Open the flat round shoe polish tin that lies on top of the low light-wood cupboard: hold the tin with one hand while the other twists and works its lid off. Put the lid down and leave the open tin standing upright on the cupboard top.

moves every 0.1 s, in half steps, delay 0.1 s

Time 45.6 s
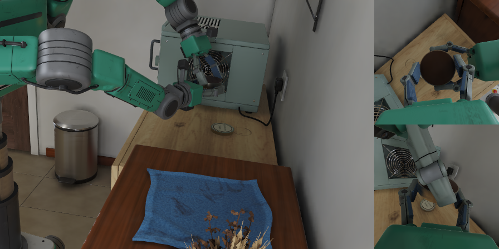C524 R529599544562501579579499438074e449559442 L529594543549580464442499419071e439493560

hold
hold
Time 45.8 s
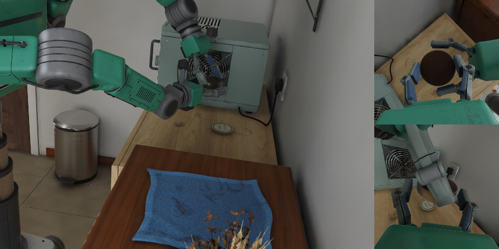C524 R529599544562500578578499438098e449559442 L529594543549580465442499419071e439493560

hold
R488496488
R471496467
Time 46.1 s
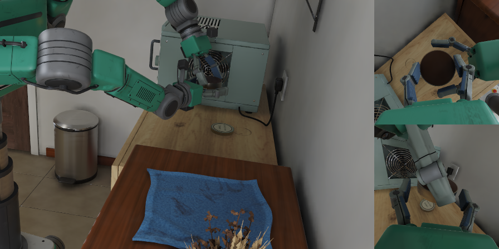C524 R529599544562500579579499438098e448558442 L529594543549580465442499419071e439493560

R455494444 L499502496
R445494432 L501512494
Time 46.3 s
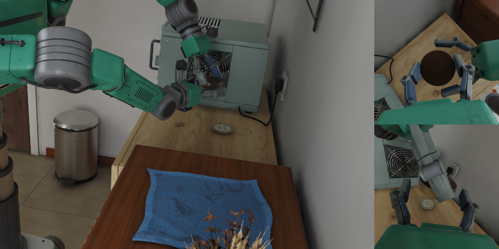C524 R526599540562501578578499438098e448555436 L529594543549580464442499419071e439494560

R442492427 L508536491e538522504
R442490427 L514562488e558534514
